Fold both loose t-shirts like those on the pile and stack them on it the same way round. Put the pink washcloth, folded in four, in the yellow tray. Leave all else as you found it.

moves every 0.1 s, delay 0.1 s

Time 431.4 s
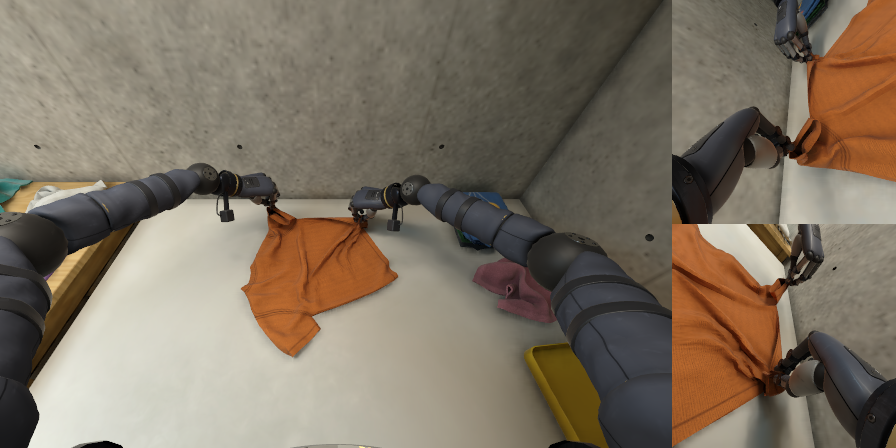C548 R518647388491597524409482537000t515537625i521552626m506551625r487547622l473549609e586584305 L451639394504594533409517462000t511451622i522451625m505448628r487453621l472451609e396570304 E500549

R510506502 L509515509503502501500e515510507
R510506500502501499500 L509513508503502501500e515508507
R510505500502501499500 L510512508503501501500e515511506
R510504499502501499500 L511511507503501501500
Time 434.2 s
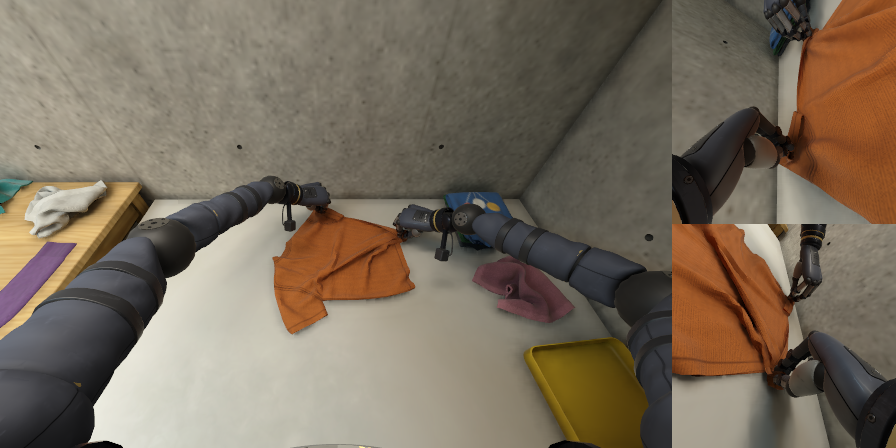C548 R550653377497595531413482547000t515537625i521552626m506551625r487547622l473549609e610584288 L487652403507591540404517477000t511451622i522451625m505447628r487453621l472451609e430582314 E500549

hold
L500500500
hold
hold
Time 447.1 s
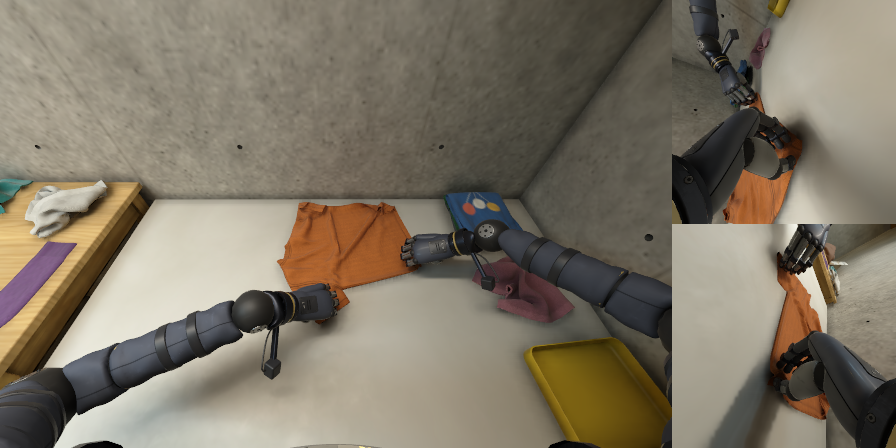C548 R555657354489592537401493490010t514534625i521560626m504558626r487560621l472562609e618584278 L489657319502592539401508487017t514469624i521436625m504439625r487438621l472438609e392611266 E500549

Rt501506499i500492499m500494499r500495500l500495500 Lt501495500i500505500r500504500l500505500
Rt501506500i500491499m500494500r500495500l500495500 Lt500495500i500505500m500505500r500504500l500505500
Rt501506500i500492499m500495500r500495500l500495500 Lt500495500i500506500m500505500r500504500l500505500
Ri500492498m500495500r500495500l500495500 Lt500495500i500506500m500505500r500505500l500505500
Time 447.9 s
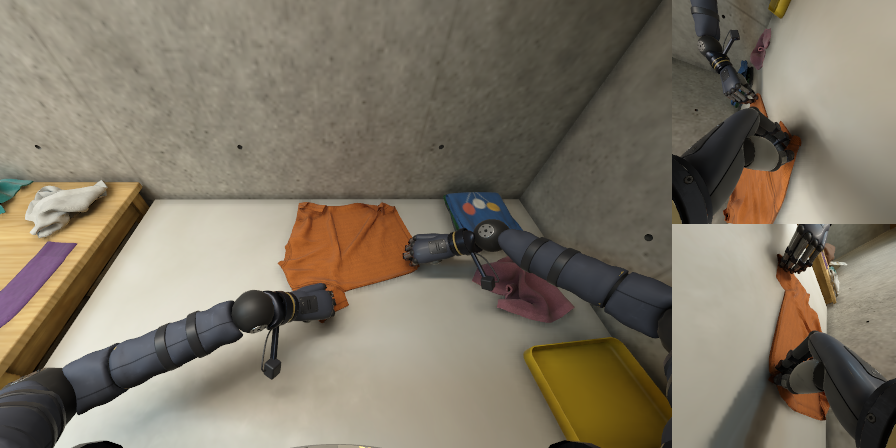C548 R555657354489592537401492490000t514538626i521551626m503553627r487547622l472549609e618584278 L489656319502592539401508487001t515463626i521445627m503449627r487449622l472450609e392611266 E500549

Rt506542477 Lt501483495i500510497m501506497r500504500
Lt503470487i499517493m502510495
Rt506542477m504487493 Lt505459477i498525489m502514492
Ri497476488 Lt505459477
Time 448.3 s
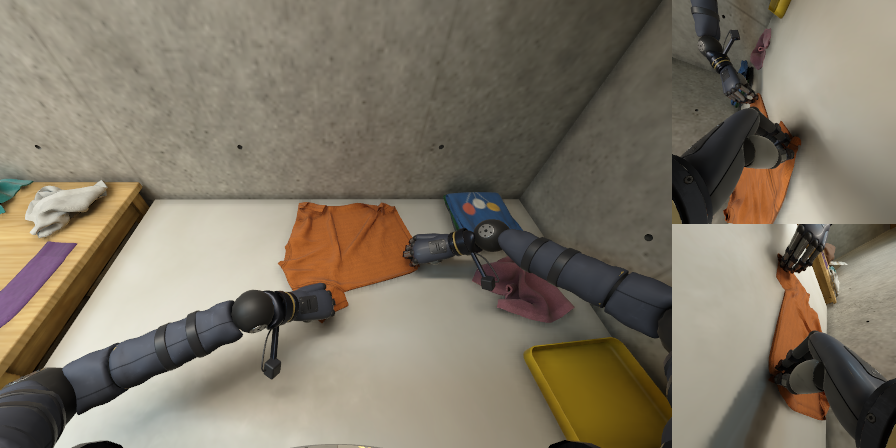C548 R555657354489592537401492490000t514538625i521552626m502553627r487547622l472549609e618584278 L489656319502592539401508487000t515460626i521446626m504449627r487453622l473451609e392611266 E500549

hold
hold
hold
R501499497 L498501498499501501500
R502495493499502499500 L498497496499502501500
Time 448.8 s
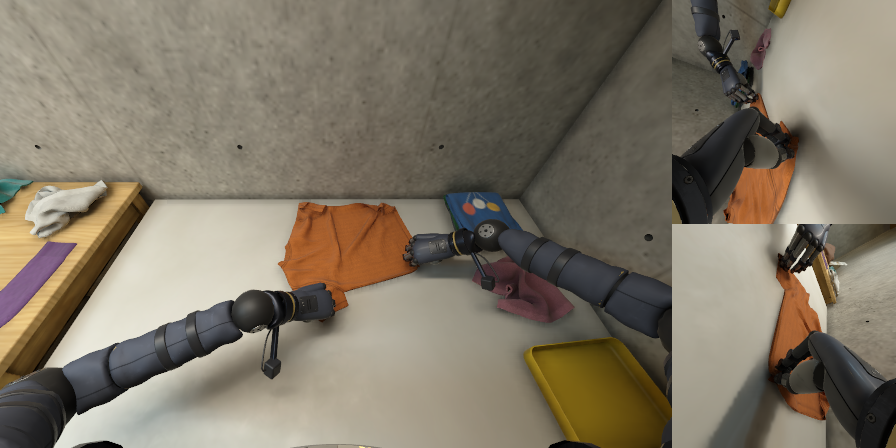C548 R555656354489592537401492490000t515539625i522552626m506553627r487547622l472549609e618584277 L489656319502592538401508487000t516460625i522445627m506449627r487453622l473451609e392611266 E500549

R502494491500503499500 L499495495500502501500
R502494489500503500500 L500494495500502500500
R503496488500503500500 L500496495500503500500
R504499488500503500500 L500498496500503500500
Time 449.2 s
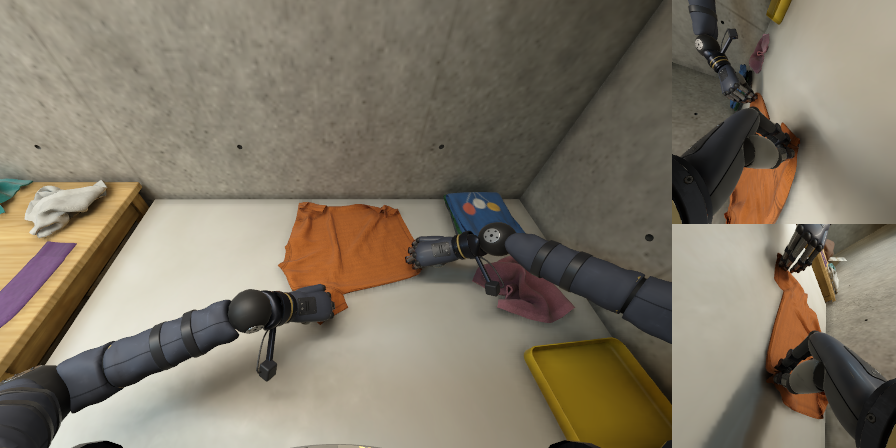C548 R556654349492593537400493495000t515539625i521552626m506553627r487547622l472549609e622581273 L488654317503592538401507491000t516460625i522445627m506449627r487453622l473451609e390609267 E500549

R503500487500503500500 L500500497500503500500
R504500486500504500500 L500500497500503500500
R505499485500505500500 L500500496500503500500
R505500484500505500500 L500500496500503500500
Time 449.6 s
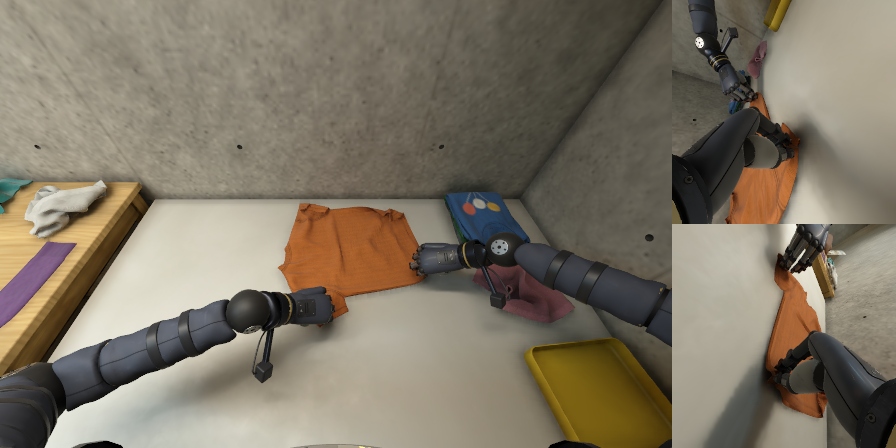C548 R558654343494593537400493501000t515539625i521552626m506553627r487547622l472549609e625579268 L489654315505592538400507495000t516460625i522445627m506449627r487453622l473451609e389608267 E500549

R506500483500505500500 L501500496500503500500
R506500483500505500500 L501500497500503500500
R507500482500506500500 L501500497500503500500
R508500480500507500500 L501500497500503500500
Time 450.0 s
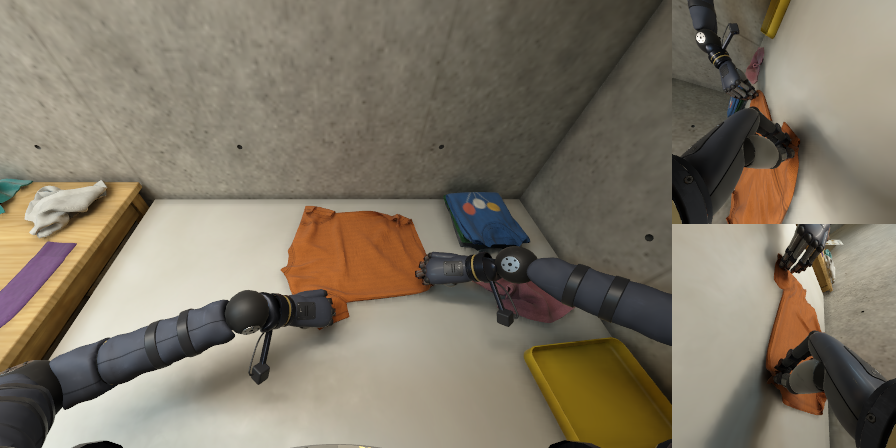C548 R560654336497592538401493509000t515539625i521552626m506553627r487547622l472549609e629575262 L489654314507592538400507500000t517459625i522445627m506450626r487453622l473451609e389607268 E500549

R509500479500507500500 L501500496500503500500
R508500480500506500500 L501500496500503500500
R504501487500504500500
hold
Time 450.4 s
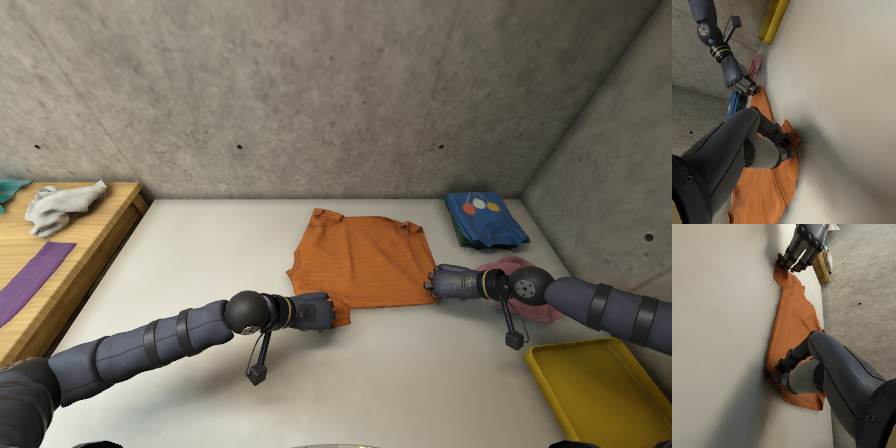C548 R564654328500592538402493518000t515539625i522552626m506553627r487547622l472549609e632571256 L490654313508592537400507504000t517459625i522445627m506450626r487453622l473451609e388606269 E500549

hold
hold
hold
R501499500
B499500500
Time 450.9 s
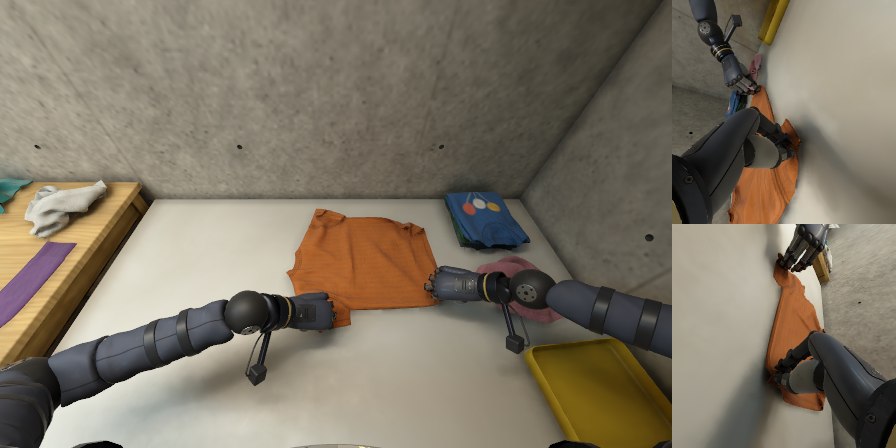C548 R563654328500592538402493518000t515539625i522552626m506553627r487547622l472549609e632571256 L490654313508592537400507504000t517459625i522445627m506450626r487453622l473451609e388606269 E500549

B491500500
B477500500
B463500500
L500497495 B452500499
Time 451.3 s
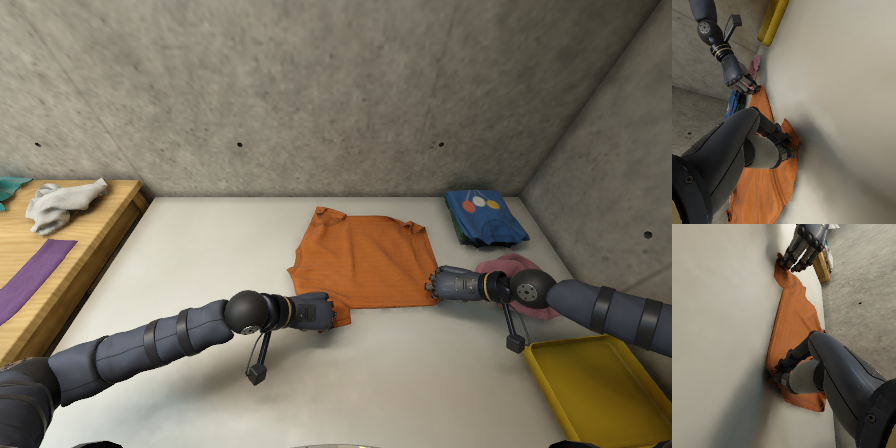C548 R564654327500593538402493518000t515539625i522552626m506553627r487547622l472549609e632571251 L489655312508593537400507504000t517459625i522445627m506450626r487453622l473451609e388606264 E500549

B444500499
B441500499
B444500499
B450500499
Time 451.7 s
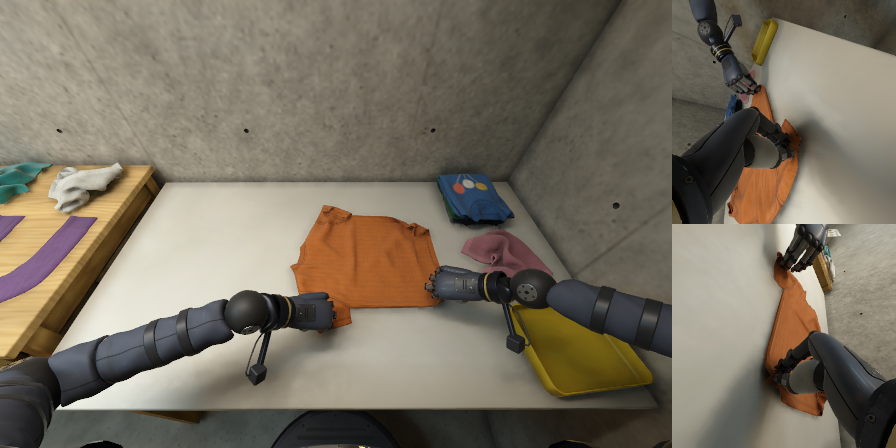C548 R564654328500592538402493518000t515539625i522552626m506553627r487547622l472549609e632571253 L490654313508592537400507504000t517459625i522445627m506450626r487453622l473451609e388606266 E500549

B460500500
B473500500
B488500500
R500502503499500500500
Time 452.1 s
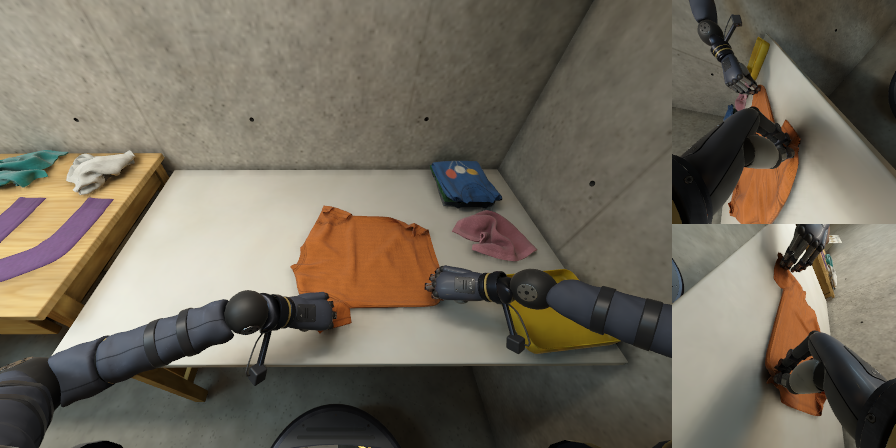C548 R564653329500592539402493518000t515539625i522552626m506553627r487547622l472549609e632571257 L490654313508592538400507504000t517459625i522445627m506450626r487453622l473451609e388607270 E500549

hold
hold
hold
hold
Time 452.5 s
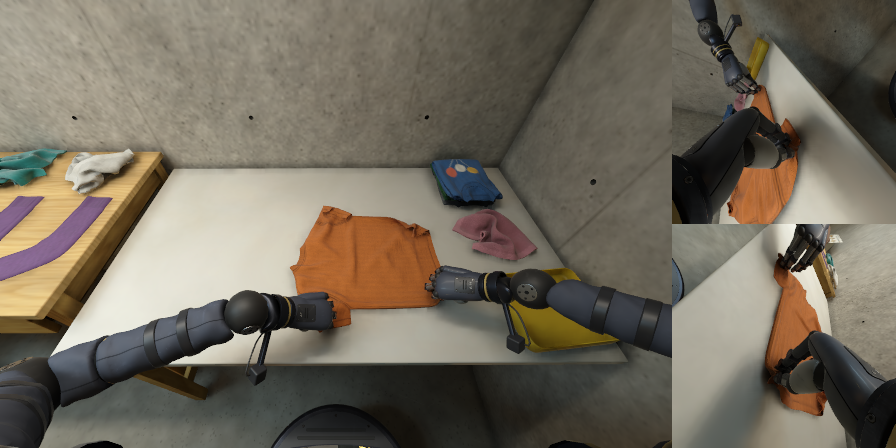C548 R564654328500593538402493518000t515539625i522552626m506553627r487547622l472549609e632571255 L489654313508592537400507504000t517459625i522445627m506450626r487453622l473451609e388606268 E500549

hold
hold
hold
hold
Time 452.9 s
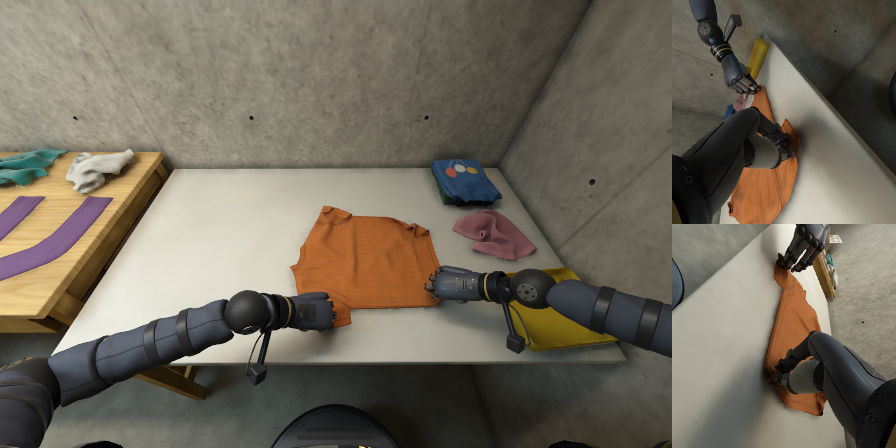C548 R564654328500593538402493518000t515539625i522552626m506553627r487547622l472549609e632571255 L489654313508592537400507504000t517459625i522445627m506450626r487453622l473451609e388606268 E500549

R500497501497500500500 L500493502498500500500
R500495502493499500500 L500486506496500501500
R500494504491498501500 L500484510494500501500
R500494505491498501500 L501485512493500501500
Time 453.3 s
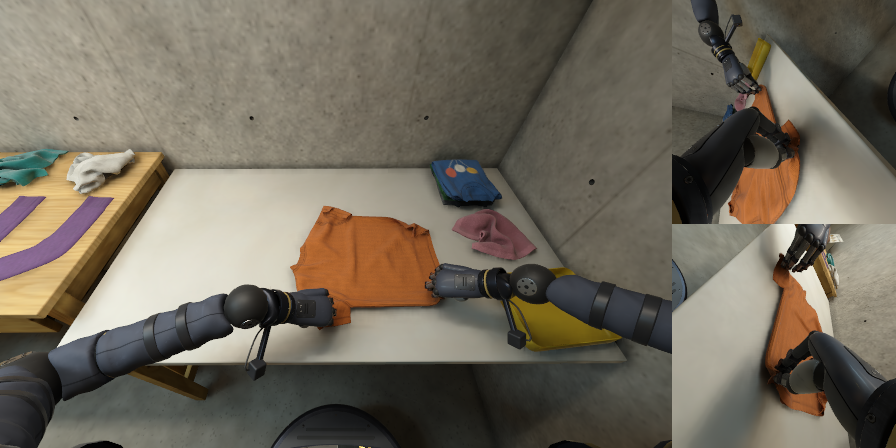C548 R564653328500595532402494517000t515539625i522552626m506553627r487547622l472549609e632571258 L490650314507594534400507503000t517459625i522445627m506450626r487453622l473451609e389604273 E500549

R500494506490499501500 L501486513493499501500
R500495505490499501500 L500488514493499501500
R500495507489498501500 L499489518493500501500
R500495509488498500500 L500489522492500502500
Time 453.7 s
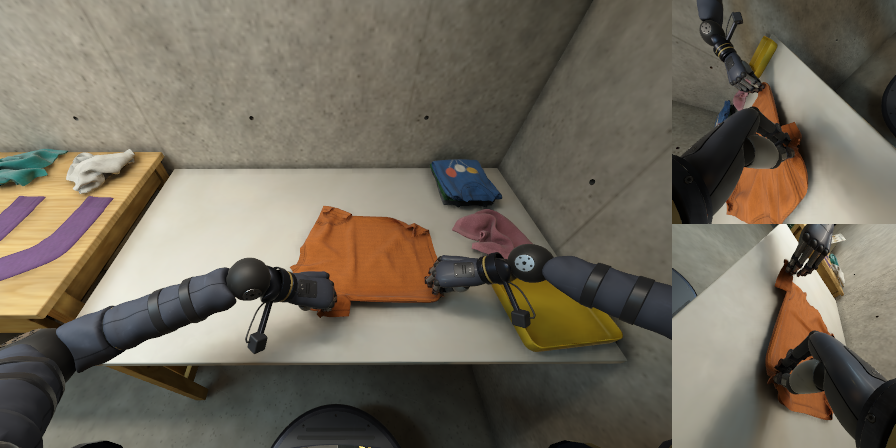C548 R564650330497598517401495516000t515539625i522552626m506553627r487547622l472549609e630573262 L490645320506597524400505502000t517459625i522445627m506450626r487453622l473451609e391601280 E500549

R500496511488498500500 L500490526491499502500
R501497512488498501500 L500491528491499502500
R500497513487498501500 L500493528490499502500
R500497513487498501500 L500495528490500501500
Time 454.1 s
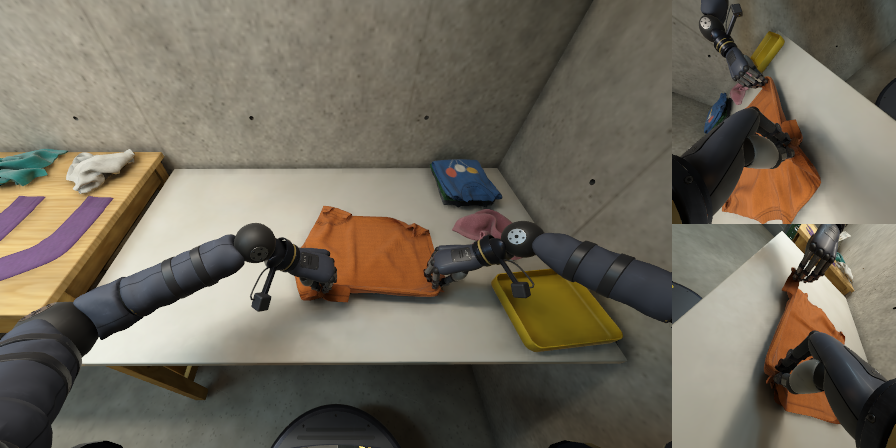C548 R564649334496600499401496514000t515539625i522552626m506553627r487547622l472549609e625576271 L490641330503599511400503501000t517459625i522445627m506450626r487453622l473451609e397598290 E500549

R500499513488498500500 L500499527490500501500
R500500512489498500500 L500502526490500501500
R500501511489498500500 L500504525490500501500
R501501512489498500500 L499506523489500501500
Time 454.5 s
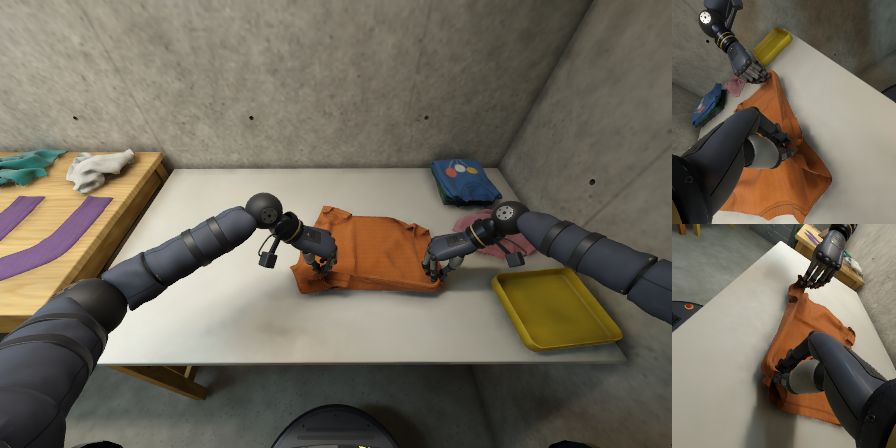C548 R564648339495598481401497511000t515539625i522552626m506553627r487547622l472549609e618579281 L490641341501600495400501501000t517459625i522445627m506450626r487453622l473451609e406596298 E500549

R500502512490498500500 L499507522489500501500
R500502511490499500500 L500507521490500501500
R500503510490499500500 L500508519491500501500
R501503509491498500500 L500509518492500500500
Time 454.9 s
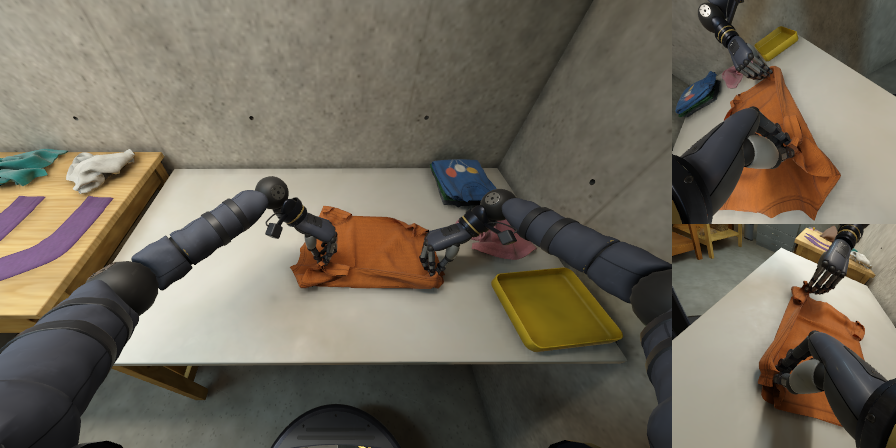C548 R564649343495594465400498510000t515539625i522552626m506553627r487547622l472549609e609582290 L490644350500598479400500501000t517459625i522445627m506450626r487453622l473451609e417594304 E500549

R501504509492498500500 L500511516493500500500
R500504508492499500500 L499512515493500500500
R500505508492499500500 L499513514493500501500
R500505507493499500500 L500513512494500501500
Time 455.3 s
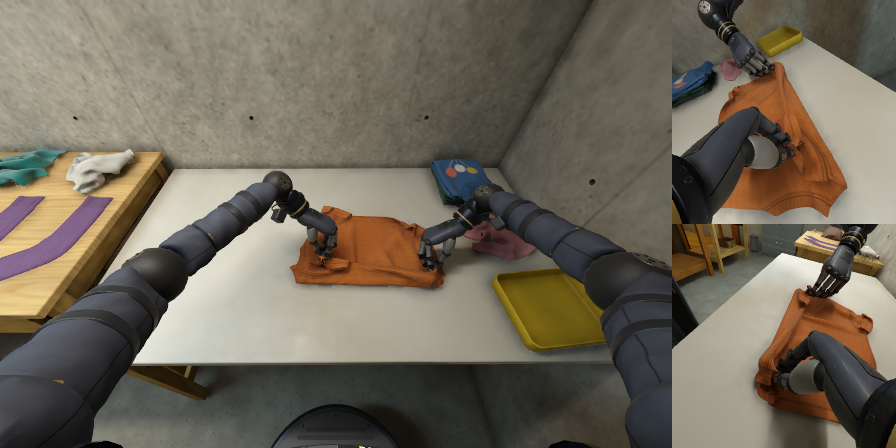C548 R564651347495588454400498508000t515539625i522552626m506553627r487547622l472549609e598584299 L490649357500594467400500501000t517459625i522445627m506450626r487453622l473451609e430592309 E500549

R500503504496500500500 L500508506
R500500501498500500500 L499502502499499500500
hold
L499500500500500500500
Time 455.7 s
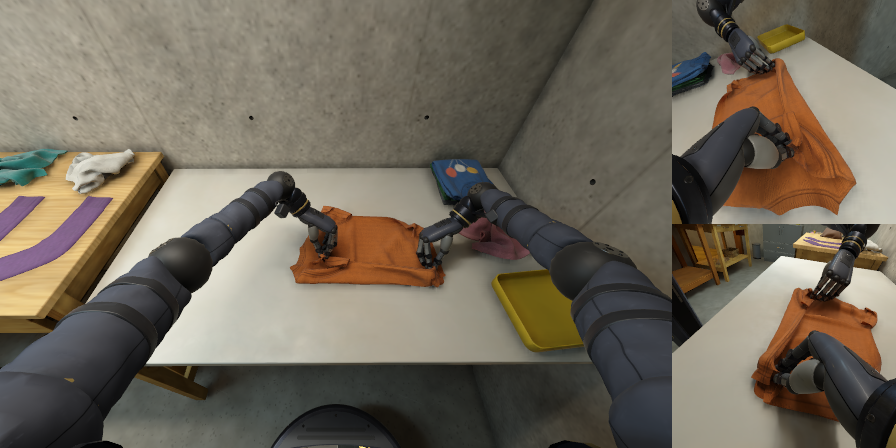C548 R564651348495585448400498507000t515539625i522552626m506553627r487547622l472549609e593584302 L490651359500593463400500500000t517459625i522445627m506450626r487453622l473451609e435591310 E500549

hold
hold
hold
hold
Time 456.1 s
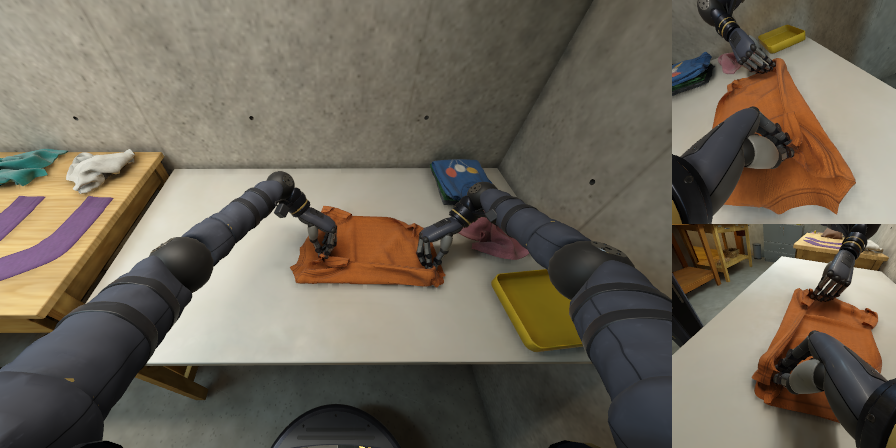C548 R564651348495586448400499507000t515539625i522552626m506553627r487547622l472549609e593584302 L490651359500593463400500500000t517459625i522445627m506450626r487453622l473451609e435590310 E500549

hold
hold
hold
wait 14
R502501505501501500500 L500502502499500500500
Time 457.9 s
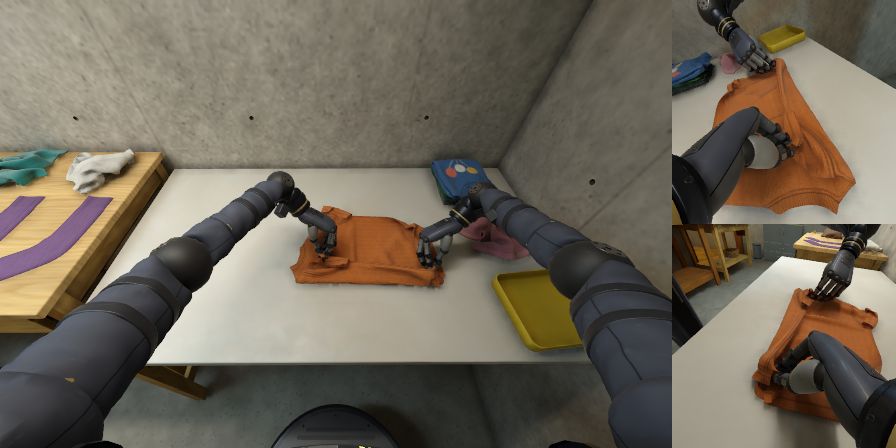C548 R564651348495586449400499507000t515539625i522552626m506553627r487547622l472549609e593584302 L490651359500593463400500500000t516459625i522445627m506450626r487453622l473451609e435590311 E500549

R504502510502501500500 L500504505498500500500
R505502512503501500500 L501504507497500500500
R505502511 L500503506
R503501506501500500500
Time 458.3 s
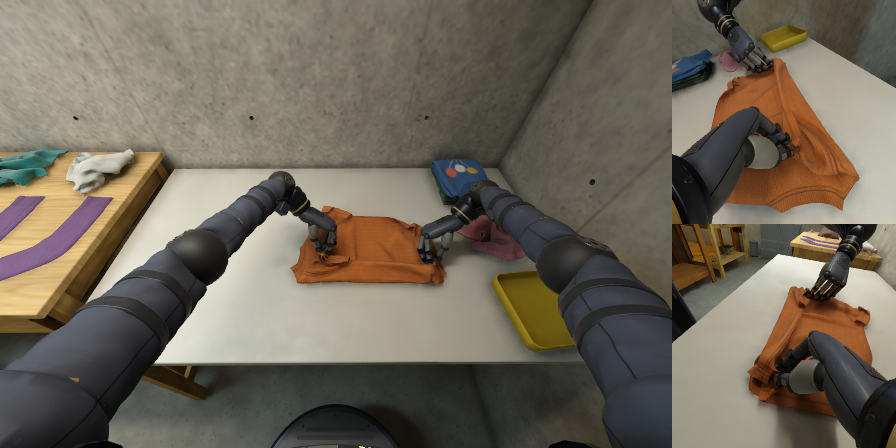C548 R566652353494587451400498509000t515539625i522552626m506553627r487547622l472549609e587584305 L490653361500591460400500500000t516459625i522445627m506450626r487453622l473451609e444586313 E500549

R500500502
hold
hold
hold
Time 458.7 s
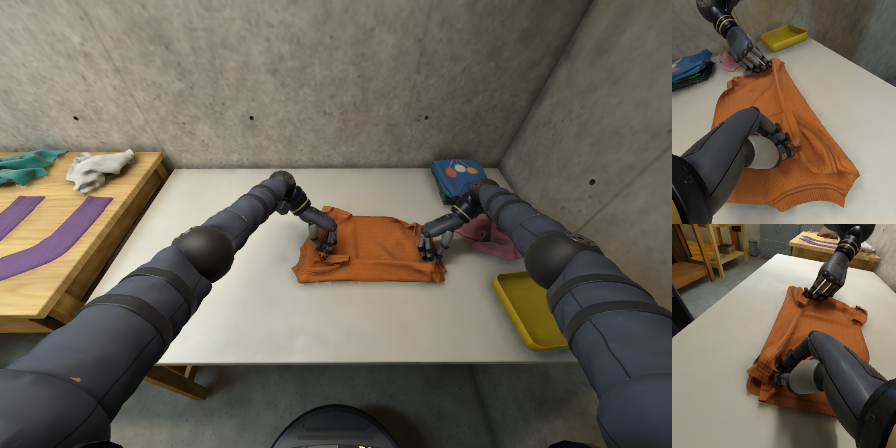C548 R566652353494587452400498509000t515539625i522552626m506553627r487547622l472549609e585584306 L490653361500592460400500500000t516459625i522445627m506450626r487453622l473451609e445586313 E500549

hold
Rt505541478r500501500 Lt504462479
Rt504530486i498485493m499493495r500506501l499505501 Lt502474487i498516493m499505496r500495501l498495501
Rt501505496i499505500m498507499r500513501l499512501 Lt500498497i499499498m498490500r500490500l498486501
Rt500488499i500514500m499514499r500516500l499523500 Lt499515499i499488499m499484500r499480500l499481500
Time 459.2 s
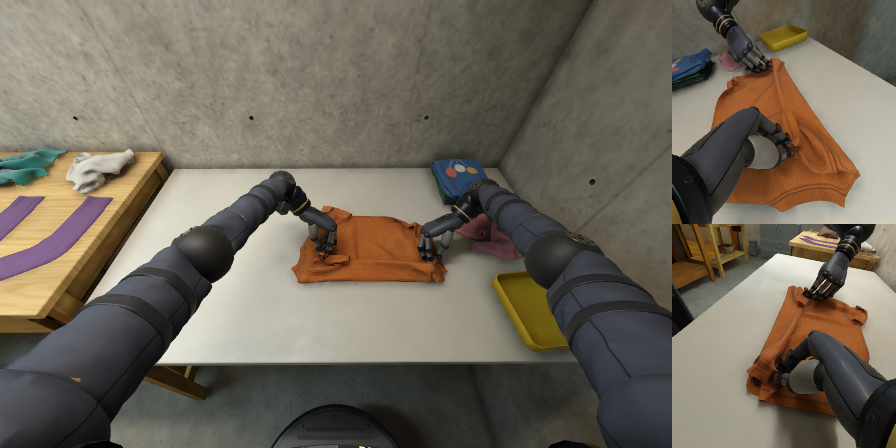C548 R566652353494587452400498509000t514539625i521553626m505554626r487550622l472552610e585584306 L490653361500592460400500500000t516458625i522444627m505449626r487450622l472448610e445586313 E500549

Rt501483499i501516499m500515499r500516500l500517500 L500500500499500500500t499520500i499484499m500487499r500485500
Rt500482501i501514499r501511499l501508499 Lt499519501i499487499m500488499r501491500
Rt500492500i500506499r500507500l502503499 Lt499508500i500495499r501494500l501495500
Rt500499500i500501500m500501500l501502499 Lt500501500i500501500m500496500r500496500
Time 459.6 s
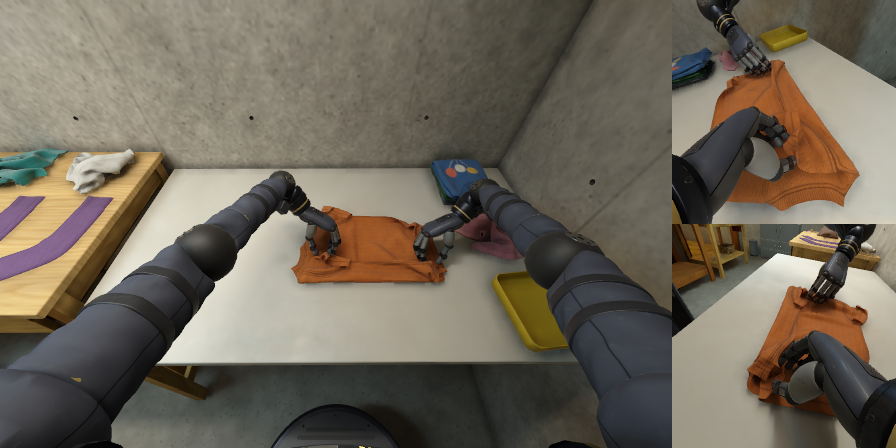C548 R566653353494587452400498509031t515524624i521570625m504569625r488568622l472570610e585584306 L490653361500591459400500500031t515476624i521429625m504432625r488434622l471431609e446585313 E500549

Rr500501500
hold
hold
hold
L500500500
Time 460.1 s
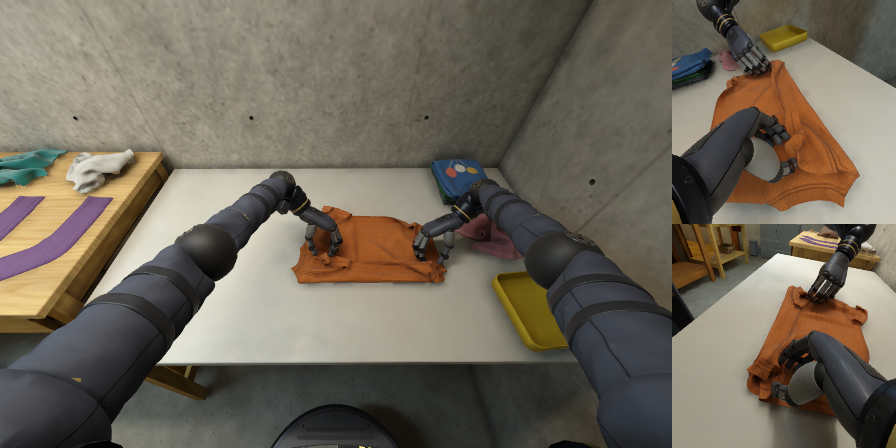C548 R566652353494587452400498509030t515524624i521569625m504570625r488570622l472572609e585584306 L490653361500591459400500500031t515476624i521431625m504430625r487430622l472429610e446585313 E500549

hold
hold
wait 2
R500500501502501500500 L500500502502500500500
R501500504503501500500 L501500504503500500500
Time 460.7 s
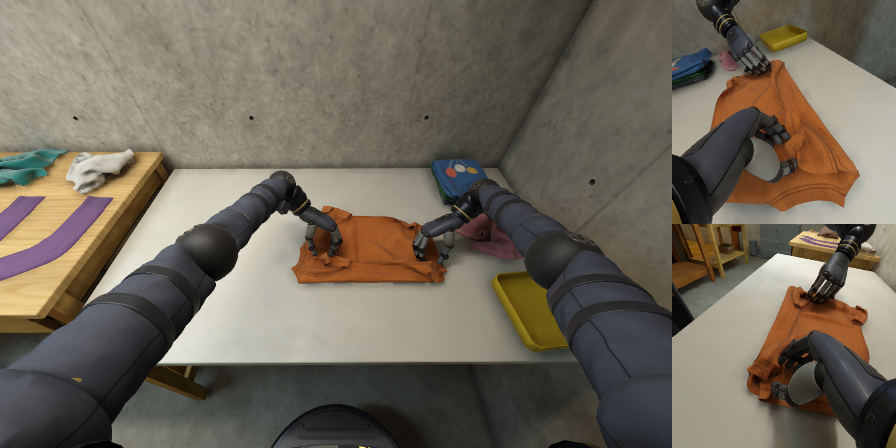C548 R566653353494588452400498509030t515524624i521569625m504570625r488570622l472572609e587584306 L490653362500591459400500500031t515476624i521431625m504430625r487430622l472429610e446585313 E500549

R502500507505500499500 L501499506505500500500
R501499509507500499500 L502498509506500500500
R502499510509500499500 L501499510507500500500
R502500510510500500500 L502498510509500500500
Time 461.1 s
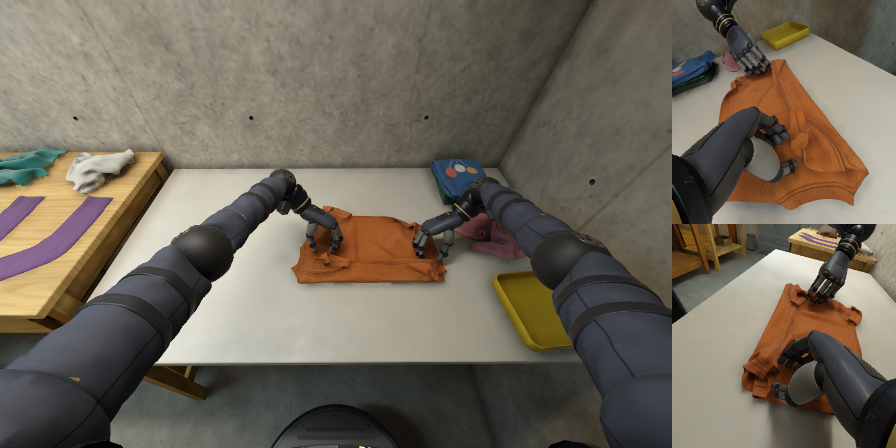C548 R567652357495591460400499509030t515524624i521569625m504570625r488570622l472572609e590583305 L491653365500594466400500500031t515476624i521431625m504430625r487430622l472429610e445586313 E500549

R502498509510500500500e516494494 L501497509509500500500
R500495509509500499500 L502494508509500500500
R501490509510500498500 L502490508510499500500
R501488509511501499500 L502488508511499500500
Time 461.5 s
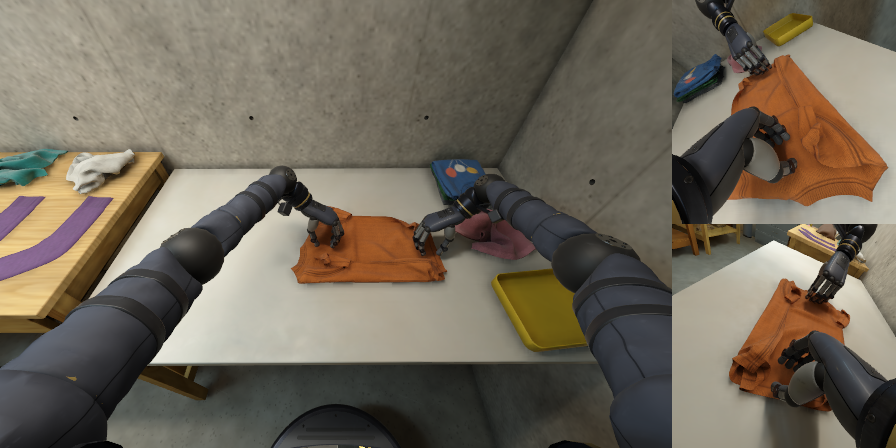C548 R567651362496596473400499509030t515524624i521569625m504570625r488570622l472572609e596580302 L492651369500598480400500500031t515476624i521431625m504430625r487430622l472429610e437588312 E500549

R501484509511501499500 L502485507512499500500e475501497
R500482509512500499500 L503483507513498500500
R500479510513500498500 L502481507514498500500
R500479509513500498500 L502481506514499500500
